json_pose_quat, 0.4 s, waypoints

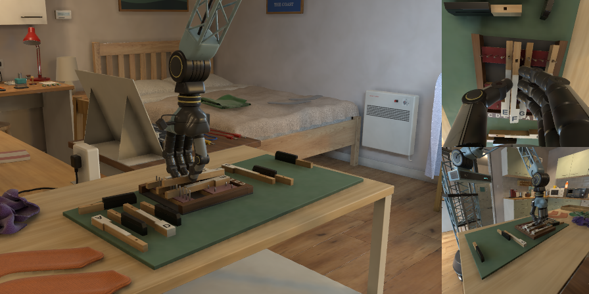R 806 78 76, 0 6 -100, 93 -35 -3, 8, tips 0 -17 175, 30 14 178, 0 14 178, -30 13 178. Camera 144 1132 473, 46 -85 -26, -88 -47 0
{"arm": {"position": [0.806, 0.078, 0.076], "rotation": [0.027, -0.823, -0.568, -0.016], "gripper": 0.008, "thumb": [0.000, -0.017, 0.175], "index": [0.030, 0.014, 0.178], "middle": [0.000, 0.014, 0.178], "ring": [-0.030, 0.013, 0.178]}}

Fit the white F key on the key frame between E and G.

{"arm": {"position": [0.803, 0.079, 0.073], "rotation": [-0.017, -0.825, -0.562, -0.055], "gripper": 0.000, "thumb": [0.000, -0.015, 0.175], "index": [0.030, 0.012, 0.177], "middle": [0.000, 0.012, 0.177], "ring": [-0.030, 0.012, 0.177]}}
